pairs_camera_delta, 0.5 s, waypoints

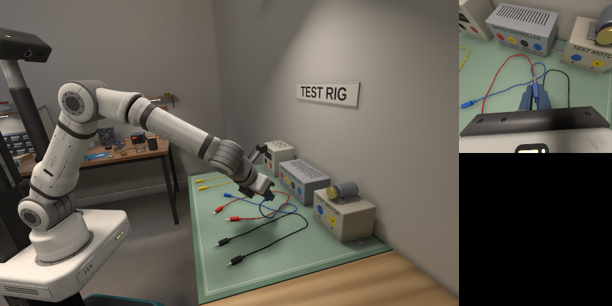R 121 133 661, 57 54 61, 62 21 -76, 11. Camera 442, -9 -94 -33

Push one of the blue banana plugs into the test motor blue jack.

position x=+73 y=+40 z=-42 rotation rx=+2.2 ry=+23.3 rz=+7.5 grip=-11
